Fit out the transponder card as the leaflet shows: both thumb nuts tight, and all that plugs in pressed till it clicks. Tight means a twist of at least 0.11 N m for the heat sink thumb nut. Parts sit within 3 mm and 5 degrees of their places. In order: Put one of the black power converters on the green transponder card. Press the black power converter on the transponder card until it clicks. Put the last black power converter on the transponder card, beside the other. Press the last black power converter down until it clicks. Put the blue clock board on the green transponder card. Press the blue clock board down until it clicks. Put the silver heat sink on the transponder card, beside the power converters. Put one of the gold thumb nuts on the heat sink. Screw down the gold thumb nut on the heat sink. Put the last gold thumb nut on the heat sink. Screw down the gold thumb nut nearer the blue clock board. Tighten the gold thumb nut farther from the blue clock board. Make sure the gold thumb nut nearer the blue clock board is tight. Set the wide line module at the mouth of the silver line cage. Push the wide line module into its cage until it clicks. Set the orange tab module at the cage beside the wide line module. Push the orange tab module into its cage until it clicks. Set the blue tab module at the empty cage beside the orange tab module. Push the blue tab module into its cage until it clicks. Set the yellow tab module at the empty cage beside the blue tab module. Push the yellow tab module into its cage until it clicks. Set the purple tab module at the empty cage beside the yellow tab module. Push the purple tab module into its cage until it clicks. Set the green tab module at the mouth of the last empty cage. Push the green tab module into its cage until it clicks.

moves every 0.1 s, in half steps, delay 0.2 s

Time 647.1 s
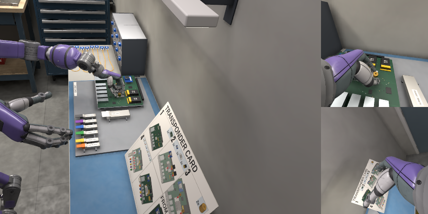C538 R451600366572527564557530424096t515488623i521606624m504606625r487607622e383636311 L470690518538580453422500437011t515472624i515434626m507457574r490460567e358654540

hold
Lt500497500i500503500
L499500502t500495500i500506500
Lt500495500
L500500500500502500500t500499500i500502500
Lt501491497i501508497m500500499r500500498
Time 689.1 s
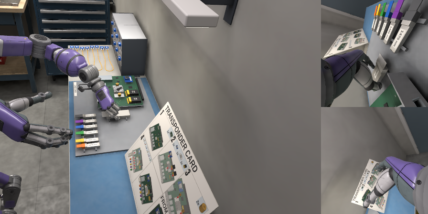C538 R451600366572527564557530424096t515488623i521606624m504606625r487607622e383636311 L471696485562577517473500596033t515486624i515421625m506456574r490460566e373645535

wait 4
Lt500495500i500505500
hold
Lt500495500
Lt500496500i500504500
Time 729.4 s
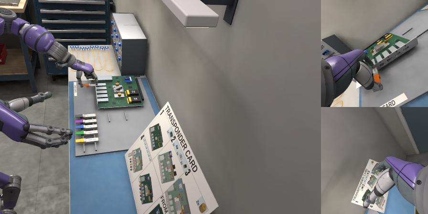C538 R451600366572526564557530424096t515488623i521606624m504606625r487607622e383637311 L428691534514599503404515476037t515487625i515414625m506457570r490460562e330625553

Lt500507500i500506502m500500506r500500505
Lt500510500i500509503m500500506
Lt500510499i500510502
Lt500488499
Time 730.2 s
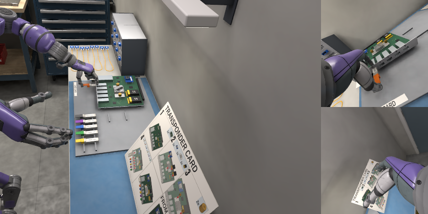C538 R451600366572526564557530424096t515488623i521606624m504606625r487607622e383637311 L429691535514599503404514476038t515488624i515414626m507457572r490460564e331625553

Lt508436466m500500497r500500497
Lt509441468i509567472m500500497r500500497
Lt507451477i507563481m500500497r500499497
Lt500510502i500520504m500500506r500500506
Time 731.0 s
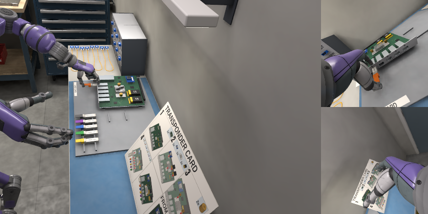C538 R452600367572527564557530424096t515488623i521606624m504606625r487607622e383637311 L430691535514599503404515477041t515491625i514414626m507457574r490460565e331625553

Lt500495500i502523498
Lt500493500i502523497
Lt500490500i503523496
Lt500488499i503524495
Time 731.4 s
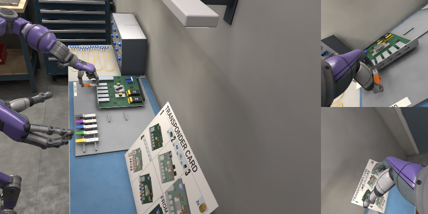C538 R451600366572527564557530424096t515488623i521606624m504606625r487607622e383637311 L430690535514599503404514477042t515494625i514418627m507457574r490459566e332625553

Lt500486499
L494502498t500483499i502524495
Lt500481499i502524495
Lt500479498i503525494
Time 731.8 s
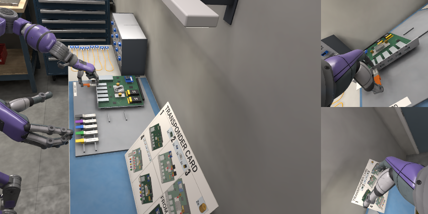C538 R451600366572527564557530424096t515488623i521606624m504606625r487607622e383637311 L430690535514599504404514476042t515495624i515419626m507457574r490459566e332625553

Lt500477498
Lt500475497i503526494
L497500500499500502500t500474497
Lt500472496i503527494
Lt500471496i503528494
L498500499t500469496i503529494
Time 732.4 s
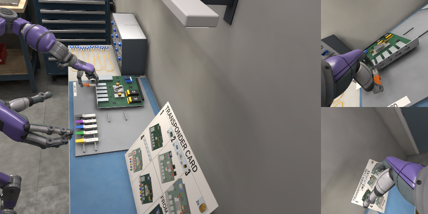C538 R451600366572527564557530424096t515488623i521606624m504606625r487607622e383637311 L429691535513599503404514476041t515494624i515419625m507457574r490459566e331625553

Lt500468495
Lt500466495i503530494
L500500500t500475497i502521497
L500500500498500506500t500480499i502516499
L502500501499502509500t500481499i502514500
L502500501t500482499i502513500
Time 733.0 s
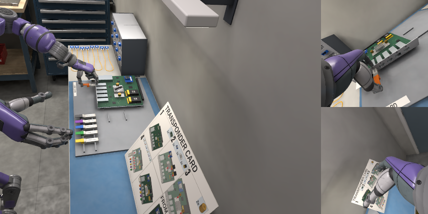C538 R451600366572527564557530424096t515488623i521606624m504606625r487607622e383637311 L429691535513599503404514476040t514493624i514418625m507457574r490459566e331625553

Lt500483499i502512500
Lt500484499i502511500
L500502500t500486499i502509500
Li502508500
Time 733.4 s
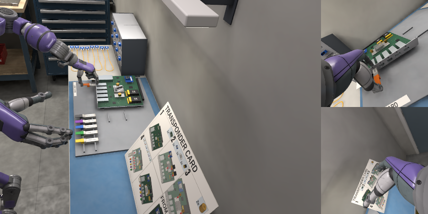C538 R451600366572527564557530424096t515488623i521606624m504606625r487607622e383637311 L429690535511599503403511477041t515492625i515416626m507457574r490459566e332625553

L500502500t500488500i501507500
Lt500490500i501506500
Lt500491500i501505500
Lt500493500i501505501
Lt500494500i501504501
Lt500496500i501503501
Lt500497500i500503500
Lt500499500i500502500
Lt501500500i500501500
L500502503t501488499i500508500m500500499r500500499
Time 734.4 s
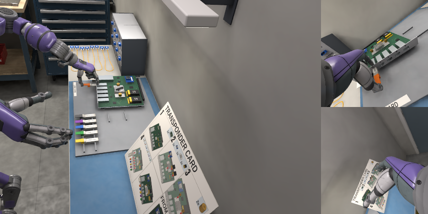C538 R451600366572527564557530424096t515488623i521606624m504606625r487607622e383637311 L429690535510599503403511477042t515491625i516413626m507457574r490459566e332625553

L502502504t502467494i502530496m500500497r500500497
L502504504500500500500t504446482i505552484
L503504502t506438473i507561475m500500497r500500497
Lm500500497r500500497
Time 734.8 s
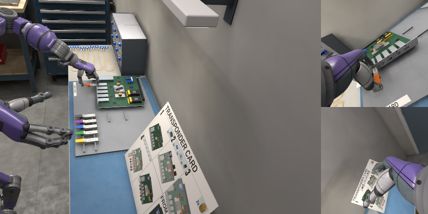C538 R451600366572526564557530424096t515488623i521606624m504606625r487607622e383637311 L429690535511599502403511477038t516489625i515414626m507457572r490459564e332625553

Lt507438469i509563470m500500497r500500497
Lt507443473i508564474m500500497r500500497
Lt500503501i500514502m500500503r500500502
Lt501506501i500518503m500500506r500500506
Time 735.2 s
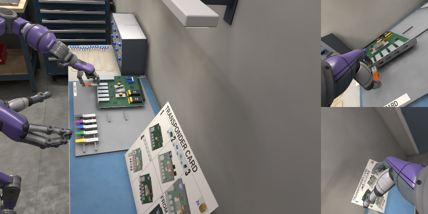C538 R451600366572527564557530424096t515488623i521606624m504606625r487607622e383637311 L429691536511599502403511477033t514479624i515407623m507457568r490459560e331625553

L504496501t501506501i500521503
Li501520500r500500503
Lt501497499i501520499
Lt501494499i502520498
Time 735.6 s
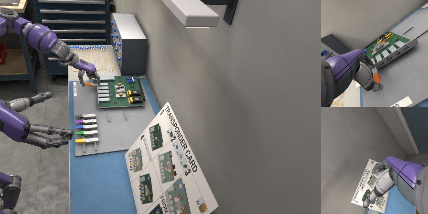C538 R451600366572527564557530424096t515488623i521606624m504606625r487607622e383637311 L430690536511599503403512477041t515491625i514414626m507457574r490460566e332625553

Lt501492499i502521498
Lt501490500i502522498
Lt501488500i502522498
Lt500487499i502523497
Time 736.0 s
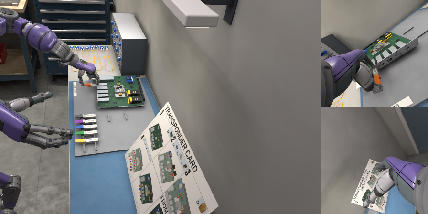C538 R451600366572527564557530424096t515488623i521606624m504606625r487607622e383637311 L430690536511599503403512477041t515493624i515416626m507457574r490460566e332625553

Lt500485499i502523497
Lt500483499i502524496
Lt500481499
Lt500479499i502525496
Lt501477498i503525495
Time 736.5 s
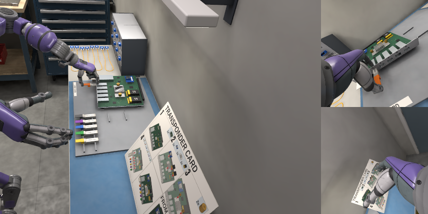C538 R451600366572527564557530424096t515488623i521606624m504606625r487607622e383637311 L430690536511599503403512477041t515494624i514418626m507457574r490460566e332625553

Lt501476497i503526495
Lt501474497
Lt501473497i503527495
Lt501471496
Lt501470496i504528494
Lt501468495i504529494
Lt501467495
Lt501466494i503531493
Lt501465494
Lt501464493i503532493
Lt502463493i504533493
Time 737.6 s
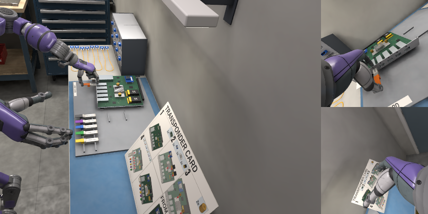C538 R451600366572527564557530424096t515488623i521606624m504606625r487607622e383637311 L430690536512599503403512477040t514492624i514417625m507457574r490460566e332625553

Li504534492
Lt501472496i503525496
Lt502472496i503526496m500500499r500500499
L500502503t504454487i506543487m500500497r500500497
Lt507436472i509559471
L500502500499502502500t507434470i507561468m500500497r500500497
L502502497t506436470m500500497r500500497
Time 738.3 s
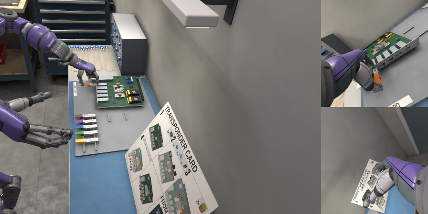C538 R451600367572527564557530424096t515488623i521606624m504606625r487607622e383637311 L429690537512599503404512476038t517490624i521417626m507456572r490459564e331625553

Lt507442472i507566468m500500497
Lt507450477i507565476m500500497r500500497
Lt501503501i499516504m500500503r500500502
Lt501504501i499520504m500500506r500500506
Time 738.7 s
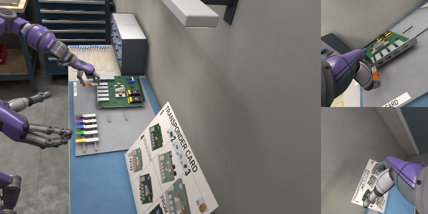C538 R451599367572527564557530424096t515488623i521606624m504606625r487607622e383637311 L429692536511599502403512477033t514480623i516408622m507456568r490459560e331625553

Lt501495501i500513504
L503500502t503469494i502521499m500500501r500500502
L505502506500502503500t506446482i505541491m500500497r500500497
L507502507t509432463i508560475r500500497
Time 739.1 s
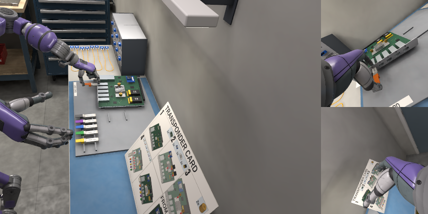C538 R451600366572527564557530424096t515488623i521606624m504606625r487607622e383637311 L430691536512599502403512478038t514488625i515413626m507457573r490460566e332625553

L507502505499502502500t509431459i508563471m500500497r500500497
Lt509433460i508564471m500500497r500500497
Lt510436461m500500497
Lt510439464m500500497r500500497
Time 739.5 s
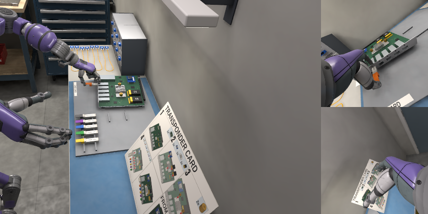C538 R451600366572526564557530424096t515488623i521606624m504606625r487607622e383637311 L430691537512599502403512479033t514480624i515408623m507457569r490460562e331625553

Lt509445469i508567478m500500497r500499497
Lt508452476i507566483m500500497
Lt508456479i507565485m500500497r500499498
L508492499t507459480i506565486m500499498r500499498
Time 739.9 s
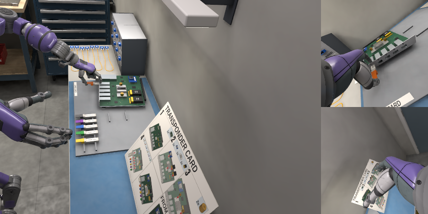C538 R451599367572527564557530424096t515488623i521606624m504606625r487607622e383637311 L430692537512599502403512479028t513472623i515402621m507456565r490459558e332625553

Lt507461482i506562488
Lt506461482m500499499r500499499
Lt507455476i507570480
Lt509450471i510574475
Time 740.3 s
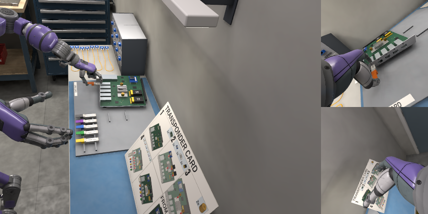C538 R451600366572527564557530424096t515488623i521606624m504606625r487607622e383637311 L431692537511599502403511480029t513473623i513402621m507455563r490458556e332625553

Lt510449470i511575474
Li510576473
Lt508455472i509574479
Lt506461476i508573483
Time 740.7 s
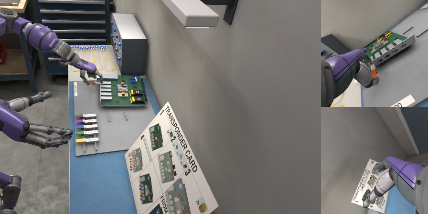C538 R451599366572527564557530424096t515488623i521606624m504606625r487607622e383637311 L431691537513599502403513479024t515465622i514398619m507455563r490457556e332625553

Lt506466480i508572486
Lt505467482i507571488
Lt506464478i509577480
Lt507462476i510579478
Lt507461475i510580476
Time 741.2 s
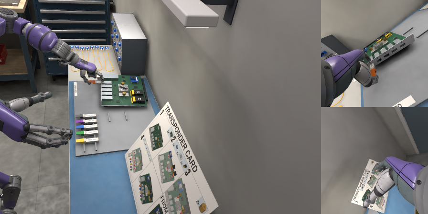C538 R451600366572527564557530424096t515488623i521606624m504606625r487607622e383637311 L431691537513599502403513480022t514463620i514397618m507455563r490457556e332625553

Lt507462476
Lt507463477i510581477
Lt507465478
hold
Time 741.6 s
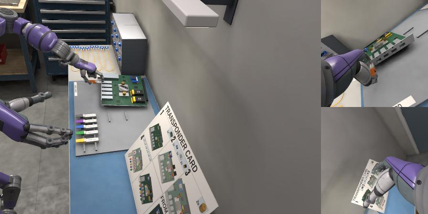C538 R451600366572527564557530424096t515488623i521606624m504606625r487607622e383637311 L431691537513599502403514480018t514458619i514395617m507455563r490457556e332625553

Lt506468480
Lt506469481i510582479
Lt506471482
Lt505475486i509580483m500499498r500499499
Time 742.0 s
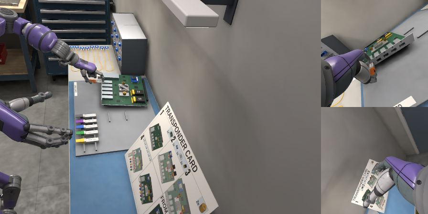C538 R451600366572527564557530424096t515488623i521606624m504606625r487607622e383637311 L431691537514599502403514479015t514455617i514394616m507455563r490457556e332625553

L501500498500500507500i509579483m500499499
Lt505473484i510582480
L501500498t506471482i510582479m500500501
Lt506471483
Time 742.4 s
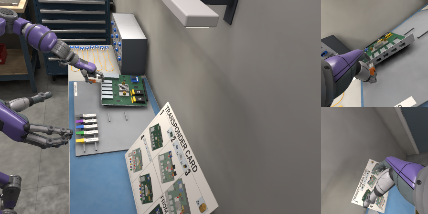C538 R451600367572527564557530424096t515488623i521606624m504606625r487607622e383637311 L431691537515599503403515479016t514455617i514395616m507454562r490456555e332625553

Lt505472483
Lr500500501
hold
hold
Lt506473484
hold
Lt505474485
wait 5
Li510581480
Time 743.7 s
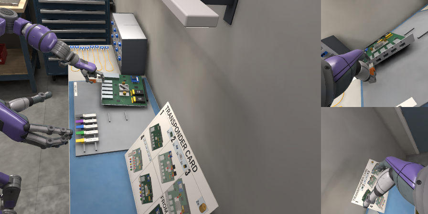C538 R451600366572527564557530424096t515488623i521606624m504606625r487607622e383637311 L431691537515599503403515479014t513454616i514395616m507454562r490456556e332625553

hold
hold
hold
hold
hold
Lt505474485
hold
hold
hold
hold
hold
hold
hold
hold
Lt505474486
hold
hold
Lt505474485
hold
hold
hold
Lt505474485
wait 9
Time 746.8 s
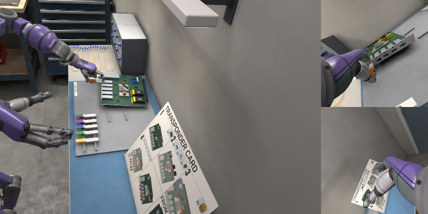C538 R451600366572527564557530424096t515488623i521606624m504606625r487607622e383637311 L431691537515599503403515479014t513454616i514395616m507454562r490456556e332625553

hold
hold
hold
hold
hold
hold
hold
hold
Li509580480
hold
hold
hold
hold
hold
hold
hold
hold
hold
hold
hold
hold
hold
hold
hold
hold
hold
hold
hold
hold
hold
hold
hold
hold
hold
Li509580481
hold
Lt505475486
hold
Lt506475486
Lt506474485
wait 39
L498502499500500507500
L497506498i509579481
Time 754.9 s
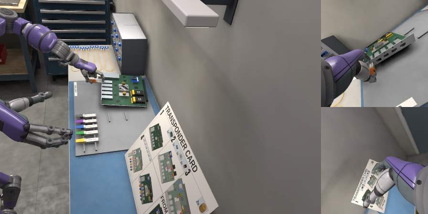C538 R451600366572527564557530424096t515488623i521606624m504606625r487607622e383637311 L431691537515599503403515479014t513454617i514395616m507454562r490456556e332625553

L496508495498498506500t505475486
L496510492499498504500
L494510488499496504500
L492508484499496504500t506475485
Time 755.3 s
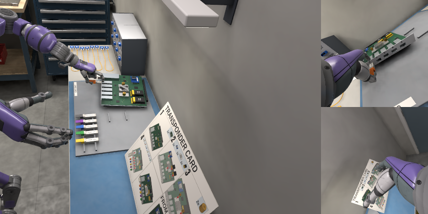C538 R451600367572527564557530424096t515488623i521606624m504606625r487607622e383637311 L431692537517598503404518479014t513453617i514395616m507454562r490456556e331626553

L488508482501496506500
L488506479501494506500
L486504478498494506500
L486502478498496506500t506476487
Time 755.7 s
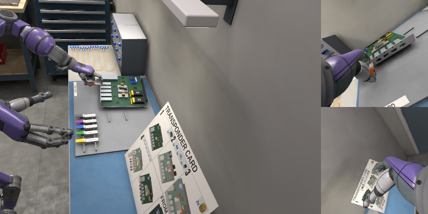C538 R451600367572527564557530424096t515488623i521606624m504606625r487607622e383637311 L430694534519598505405520475013t513452616i514394616m507454562r490456556e331627553

L487500481500496507500
L487500481498496506500
L490500483498496506500t506476485
L492500487499498504500t506475483
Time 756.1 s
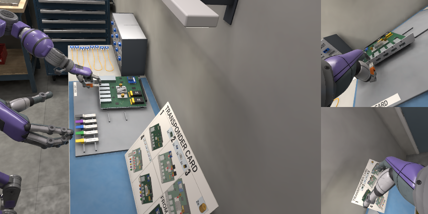C538 R451600367572527564557530424096t515488623i521606624m504606625r487607622e383637311 L428695531520598505406520472014t513453618i515393615m507454562r490456556e330627553

L493500490t507474483
L495502494t506474483
L496502495498498506500t505475485
Lt504475486
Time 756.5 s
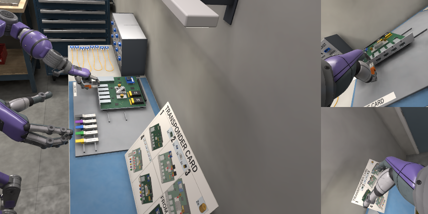C538 R451600366572527564557530424096t515488623i521606624m504606625r487607622e383637311 L427695530521598505407521472014t515453617i514394616m507454562r490456556e330628553

L498500499t504475485
hold
hold
hold
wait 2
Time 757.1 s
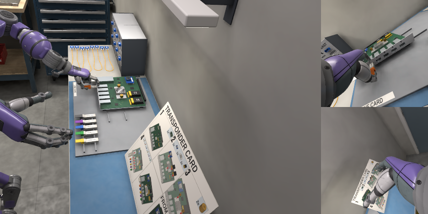C538 R451600366572527564557530424096t515488623i521606624m504606625r487607622e383637311 L427695529521598505407522471014t514453617i514395616m507454562r490456556e330628553

Lt504475486
hold
hold
Lt504475486
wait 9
Lt504475486i510579481
hold
hold
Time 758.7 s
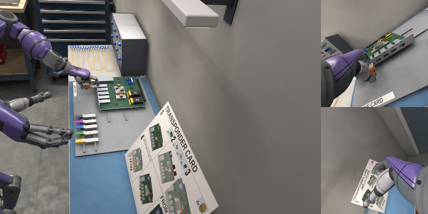C538 R451600366572527564557530424096t515488623i521606624m504606625r487607622e383637311 L427695529521598505407522470014t513453617i513395615m507454562r490456556e330628553

hold
hold
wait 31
Li509577484
Lt503485493i504547501
